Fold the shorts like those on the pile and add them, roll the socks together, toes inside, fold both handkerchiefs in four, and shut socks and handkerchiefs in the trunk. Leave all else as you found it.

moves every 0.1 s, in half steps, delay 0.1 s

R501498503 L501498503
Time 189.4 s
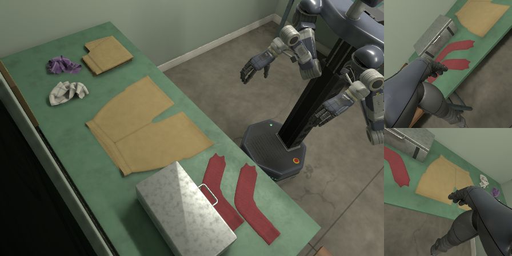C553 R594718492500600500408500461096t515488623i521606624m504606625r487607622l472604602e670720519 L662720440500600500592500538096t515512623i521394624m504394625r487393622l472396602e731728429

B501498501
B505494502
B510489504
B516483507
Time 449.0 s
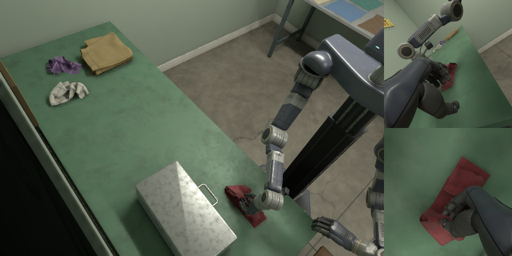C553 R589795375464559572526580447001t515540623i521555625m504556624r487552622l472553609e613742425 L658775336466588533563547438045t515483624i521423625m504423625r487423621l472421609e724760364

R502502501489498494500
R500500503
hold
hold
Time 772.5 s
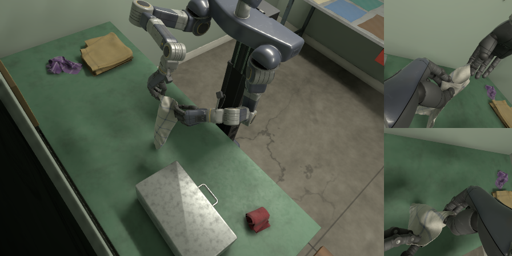C553 R485720455530595500405530500000t515549621i520559626m504553623r487550622l472553609e459667524 L504728449438536570577508563000t517455621i522441626m504444625r487449622l472447609e593766475

R504498504499476507500 L504494493494512492500
R504500504499476507500 L504494493493512490500i498517493r500501500
R504498504499476507500 L504492493493512490500
R506498503496476507500 L504492493493512490500
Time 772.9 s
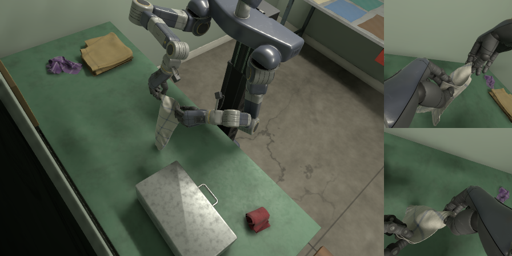C553 R486720456525597504405525482000t515549621i520559626m504553623r487550622l472553609e458666525 L506727447448543574583505555000t517454621i521442626m504445625r487449622l472447609e594765460

R506498503496476507500 L503494494493512490500
R503500503499478507500e498494509 L500494494491514492500
R502500504499478507500 L498492496491512492500
R503498503498476509500 L499492499491512492500
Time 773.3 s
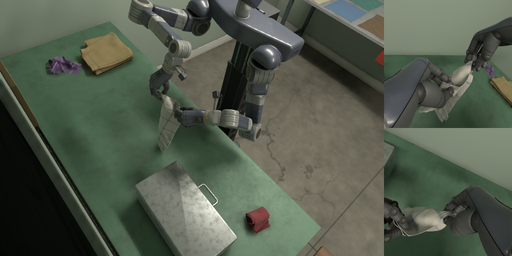C553 R486720456518598507408519465000t514549621i520558626m504553623r487550622l472553609e458666527 L506726445459551576589502546000t516454621i520442626m504445625r487450622l472447609e594761447

R503498503496476507500 L499492499490512493500
R499498501495478506500 L497490497484510496500
R496498502495478506500 L493490496479506499500
R494496500495478506500 L490490496477506501500
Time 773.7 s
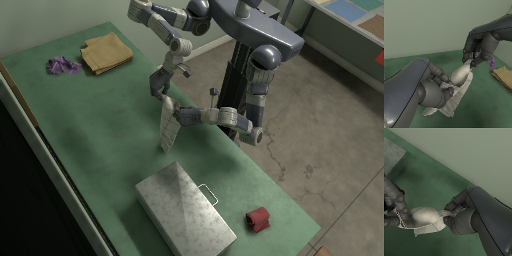C553 R486720456512599506415513449000t514549621i520558626m504553623r487550622l472553609e457666530 L506725443467560573592503539000t516454621i520442626m504445625r487450622l472447609e592757437

R492496500496478504500 L488490495476508500500e494474459
R489496498495478506500e488516519 L486490492475508501500e493472458
R487496496495478506500e485530516 L484488491476506502500
R484496496495478506500e487528518 L483490489477506501500
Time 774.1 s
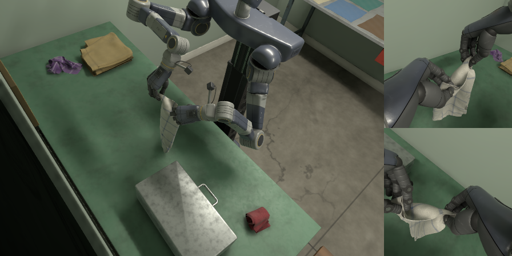C553 R483719455506600504425508435000t514549621i520558626m504553623r487550622l472553609e455668534 L503723441470572563594510533000t516454621i520442626m504445625r487450622l472447609e591751429

R484496496495478506500 L483490489476508500500
R484496496495480506500 L483490489475508501500
R484496496495480506500 L481490488476506502500
R486498495493478505500 L481490488477506501500
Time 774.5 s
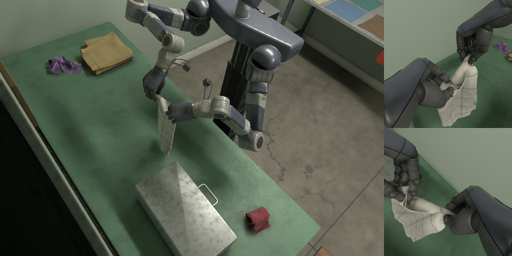C553 R479719453502600501436502423000t514549621i520558626m504553623r487550622l472553609e452672538 L499722438473582550595516525000t516454621i520442626m504445625r487450622l472447609e587745422

R484498494493478505500 L483492489477508501500
R484500494492478503500 L483492489475508501500
R484500494492478503500 L481492488475506501500
R483498492492478503500 L478492488477506501500
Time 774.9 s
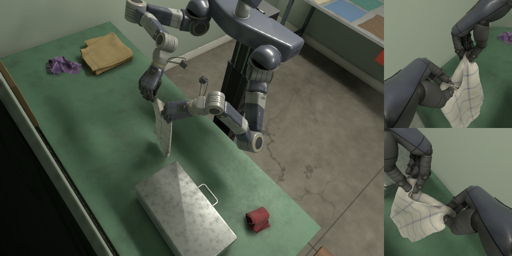C553 R476719451499600496450496413000t514549621i520558626m504553623r487550622l472553609e450676544 L494721434475590536597520516000t516454621i520442626m504445625r487450622l472447609e584740417

R481498491492478503500e494518524 L478492485477506501500
R481498491492478503500 L478494485476508502500
R480498490492478503500 L478494485475508501500
R480500490492478503500 L477494484476506500500
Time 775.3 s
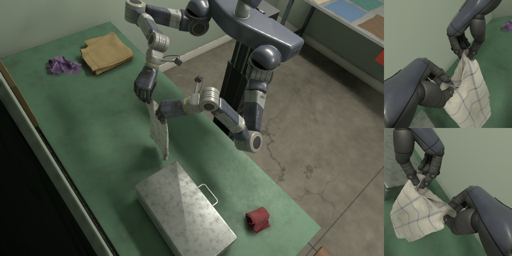C553 R471718449497599490466490407000t514549621i520558626m504553623r487550622l472553609e449680549 L489720430476595521597523507000t516453621i520442626m504445625r487450622l472447609e580734413

R480500490492478503500 L475494483477506501500
R478498488492478503500 L475494483476508502500
R480498490493480502500 L477494484477506501500
R487500493496488502500 L487496491486504501500
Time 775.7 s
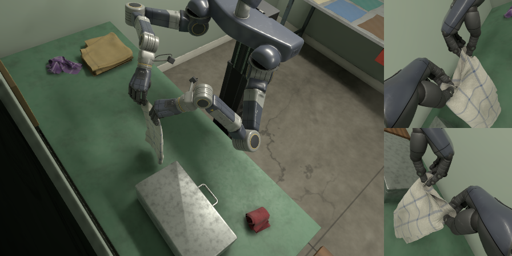C553 R466719445497599484482484403000t514549621i520558626m504553623r487550622l472553609e448686552 L483719425476597505597524498000t516453621i520442626m504445625r487450622l472447609e576729410

hold
hold
hold
hold
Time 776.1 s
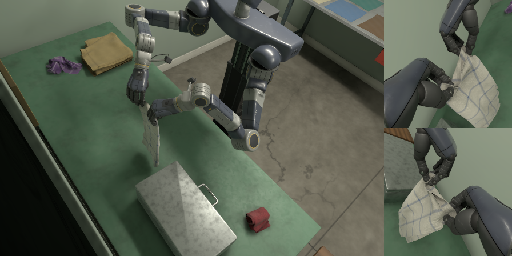C553 R465719444497598483485482403000t514549621i520558626m504553623r487550622l472553609e448688553 L482718424476597501597524495000t516453621i520442626m504445625r487450622l472447609e575728410

hold
hold
hold
hold
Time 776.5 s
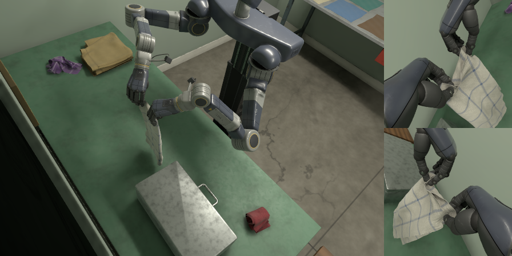C553 R465719444497598483485482403000t514549621i520558626m504553623r487550622l472553609e448688553 L482718424476597501597524496000t516453621i520442626m504445625r487450622l472447609e575728410

hold
hold
hold
hold
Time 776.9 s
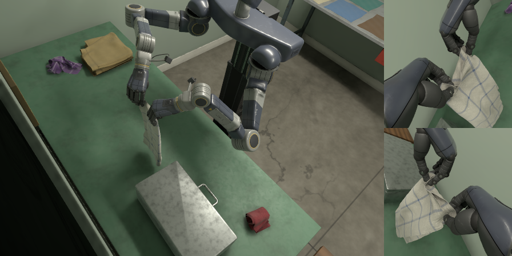C553 R465719444497598483485482403000t514549621i520558626m504553623r487550622l472553609e448688553 L482718424476597501597524496000t516453621i520442626m504445625r487450622l472447609e575728410

hold
hold
hold
hold
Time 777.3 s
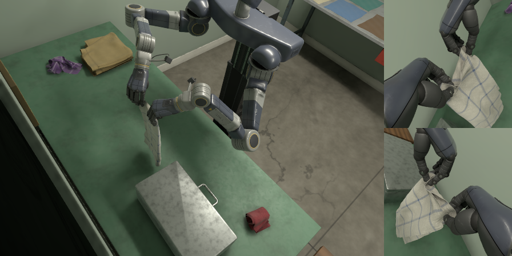C553 R465719444497598483485482403000t514549621i520558626m504553623r487550622l472553609e448688553 L482718424476597501597524496000t516453621i520442626m504445625r487450622l472447609e575728410

hold
hold
hold
R493496499500502503500 L491500498499498499500
R483494495502504504500 L481502494494496497500
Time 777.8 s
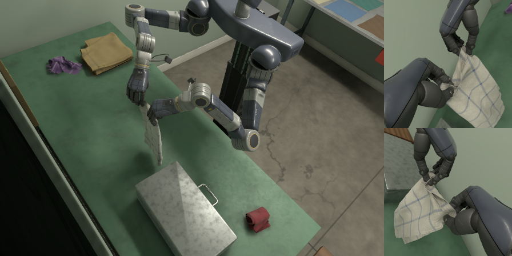C553 R465719444497598483485482403000t514549621i520558626m504553623r487550622l472553609e448688553 L482718424476597501597524496000t516453621i520442626m504445625r487450622l472447609e575728410

R480496492502504504500 L477502492493496496500e484480494
R479496494500504506500 L480502492496494496500
R481496494500504506500 L480502492496494496500
R481496494500504506500e501490493 L480502492494496497500
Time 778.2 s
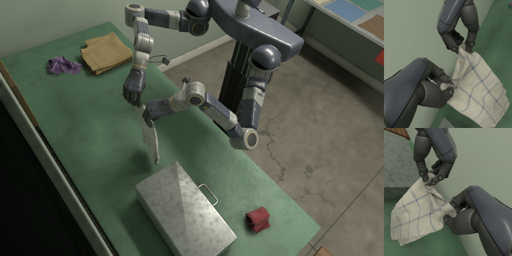C553 R460718443493598484483483403000t514549621i520558626m504553623r487550622l472553609e448687551 L478719422479598497598521498000t517453621i520442626m504445625r487450622l472447609e572724409

R481498494500504506500e501490493 L480502492494496497500
R481498494500504506500 L480502492494496497500
R481498494500504503500 L480504492494496497500
R480498492500502503500 L480506492
